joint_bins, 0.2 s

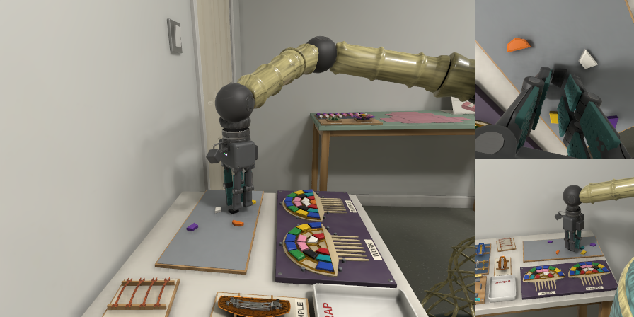R joints 104 13 70 83 106 75 27, 796 107 41, 0 1 -100, 62 -78 0, 21. Torso joints 521. Camera 689 743 338, 16 -94 -29, -99 -15 -4

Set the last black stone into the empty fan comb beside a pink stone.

127 127 126 128 126 127 127 48 128
